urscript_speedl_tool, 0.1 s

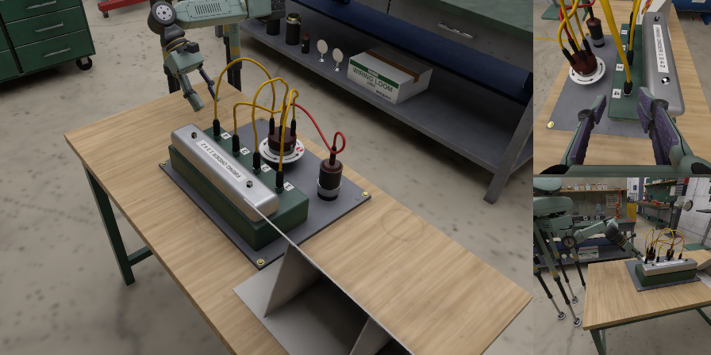R -161 670 1059, 48 72 -51, -72 -1 -69, 51. Base. Camera 864, 1 67 74, 100 -1 0

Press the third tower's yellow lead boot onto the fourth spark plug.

speedl(in_tool([-0.078, -0.110, -0.146, 0.00, 0.04, 0.03]), a=5)
rq_move(129)
set_base([0.000, 0.000, 0.00])
